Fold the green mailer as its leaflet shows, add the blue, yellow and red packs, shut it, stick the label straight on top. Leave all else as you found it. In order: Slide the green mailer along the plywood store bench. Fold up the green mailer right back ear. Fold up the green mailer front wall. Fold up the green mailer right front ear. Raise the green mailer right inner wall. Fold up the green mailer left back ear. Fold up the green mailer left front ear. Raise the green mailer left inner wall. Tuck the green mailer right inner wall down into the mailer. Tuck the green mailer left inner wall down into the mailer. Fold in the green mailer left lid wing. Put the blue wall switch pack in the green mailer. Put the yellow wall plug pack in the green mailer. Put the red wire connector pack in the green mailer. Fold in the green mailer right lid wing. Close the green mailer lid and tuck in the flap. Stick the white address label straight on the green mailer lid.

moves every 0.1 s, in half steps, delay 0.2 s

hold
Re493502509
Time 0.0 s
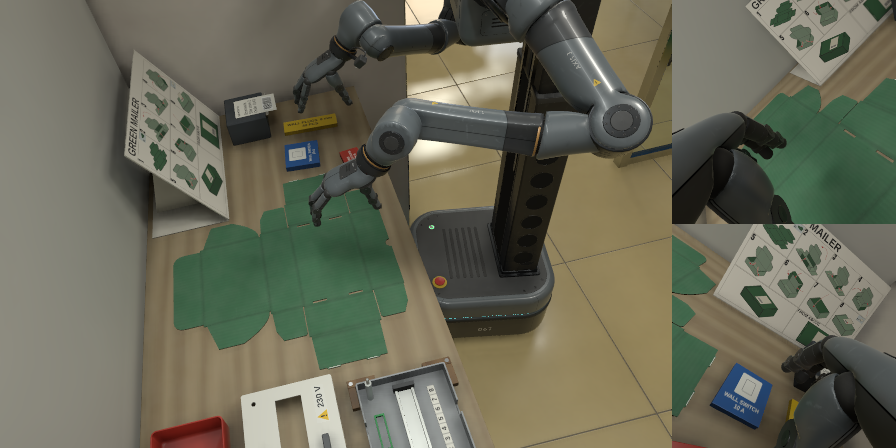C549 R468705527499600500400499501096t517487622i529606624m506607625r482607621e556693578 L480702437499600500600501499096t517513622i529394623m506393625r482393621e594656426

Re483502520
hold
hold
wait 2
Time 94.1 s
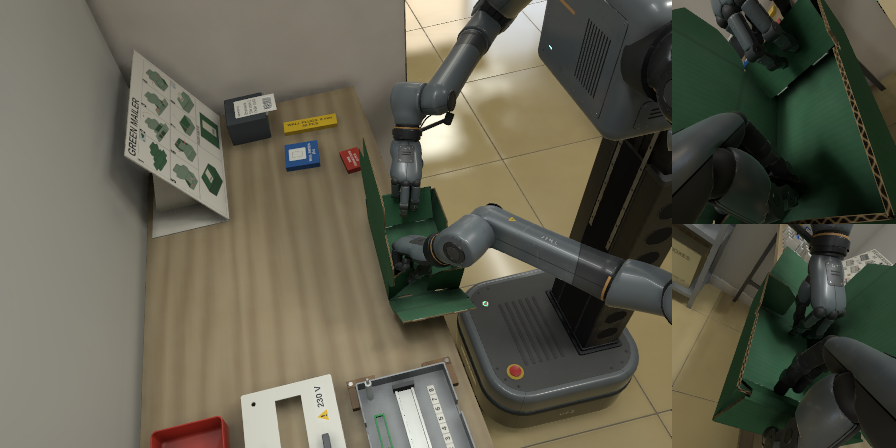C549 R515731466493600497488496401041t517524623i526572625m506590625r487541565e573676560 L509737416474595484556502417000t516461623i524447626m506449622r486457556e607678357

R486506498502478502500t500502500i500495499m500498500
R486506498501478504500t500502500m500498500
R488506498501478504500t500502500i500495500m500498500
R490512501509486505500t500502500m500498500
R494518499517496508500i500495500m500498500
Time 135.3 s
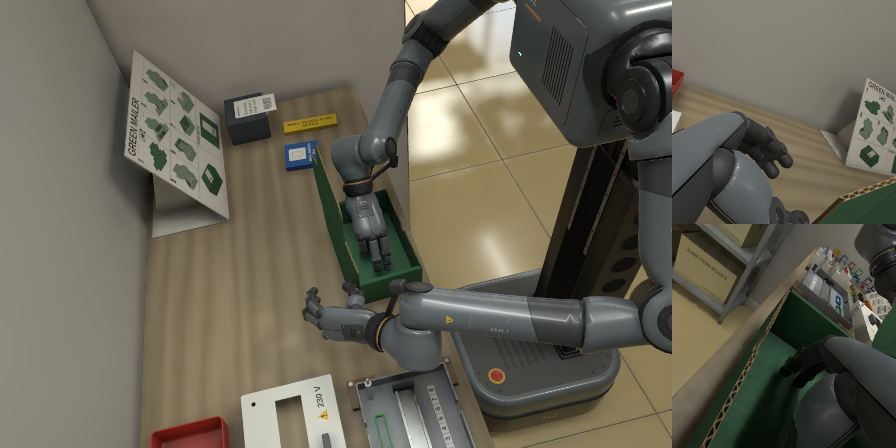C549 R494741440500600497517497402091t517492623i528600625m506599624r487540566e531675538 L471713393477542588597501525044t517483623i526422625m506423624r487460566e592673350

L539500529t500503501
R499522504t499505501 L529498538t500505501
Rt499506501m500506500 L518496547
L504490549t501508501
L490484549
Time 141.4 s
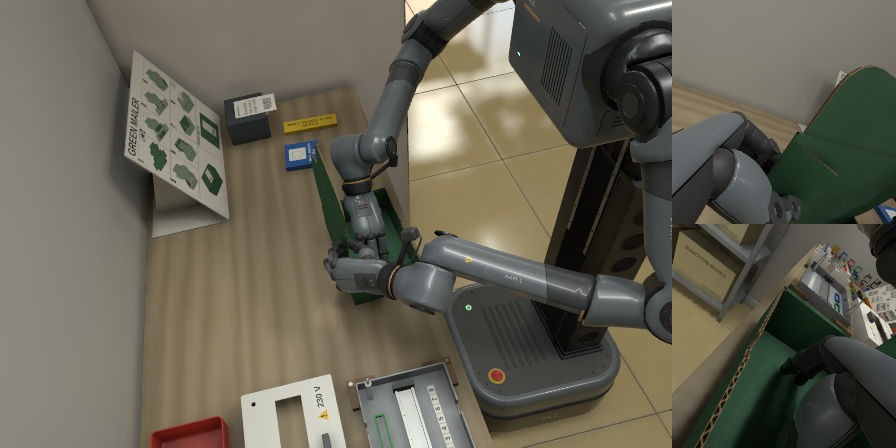C549 R493740440499600498516498401096t517490623i529603625m506603624r487540566e531675539 L478707414477542588597500525007t516469622i524446624m506445624r486458557e599678355

L503502494t500519502i502478500m500478501r500501505
L503502494t501519501i501485501m500487501r500501506
R500492502500500498500 L505502491t501514500i501493501r500501505
R504466503500498498500 L515498478t501503500i500499501r500501504
R504440503500498498500 L523496465t500496500
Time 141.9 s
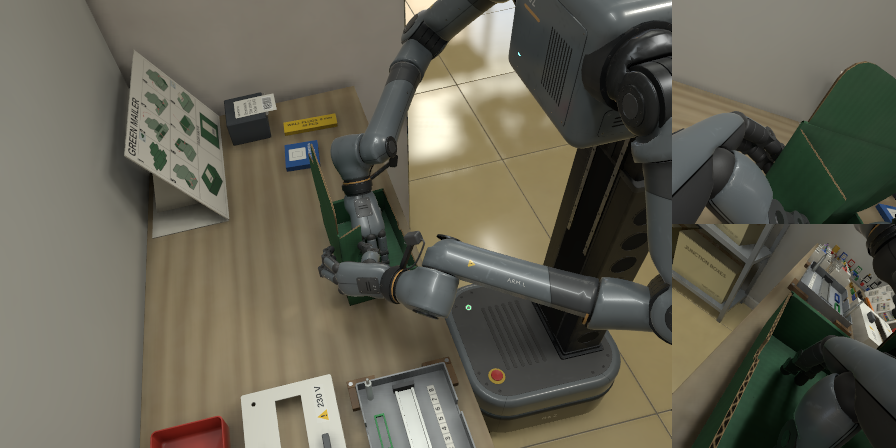C549 R493740440499600498516498401096t517490623i529603625m506603624r487540566e531675539 L479708412477542588597500525049t516489623i526423624m506423624r487459562e600677354

R504420503 L526494453t500493500r500500501
R501412508500502500500 L523492445t500493500
R495416526500506500500 L520492442t500494501
R490428547500510498500 L517494450
R487446569498516498500 L510496473t500498500
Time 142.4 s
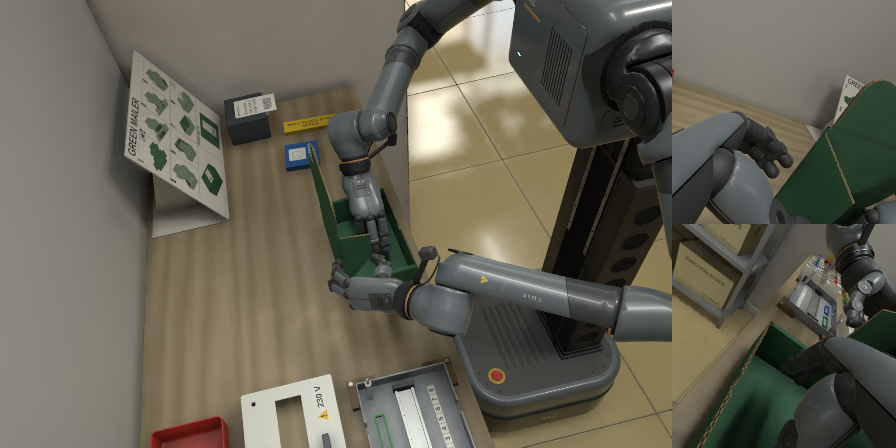C549 R494724441500600498516498401096t517490623i529603625m506603624r487540566e529670543 L484707402477542588597501525049t517488623i526422625m506422624r487460566e603667345

R485460583498518500500
R484468589500520500500
R482472590500520500500
R482474588498520500500 L500500498
R486476577498516498500
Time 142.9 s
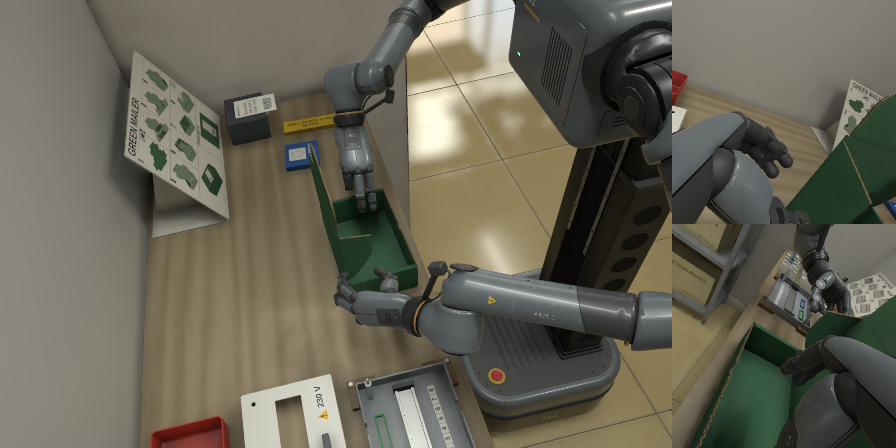C549 R490709459500600497502497400096t517490623i529603625m506603624r487540566e535661559 L486706396478542588597501525045t517484623i526422625m506422624r487460566e606663342

R493486541500508498500 L502500500
R496496514
R498500500
hold
hold
